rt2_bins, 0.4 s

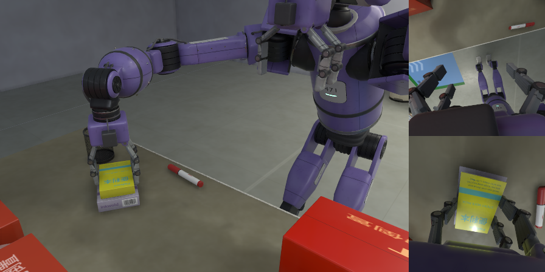R 695 -292 52, 0 0 -100, -84 54 0, 83. L 483 69 328, 0 0 -100, 0 -100 0, 128. Camera 1090 379 530, -66 -60 -44, -67 75 -1

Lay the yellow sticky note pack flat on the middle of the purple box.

0 128 128 128 127 127 127 30 128 128 128 128 128 128 0
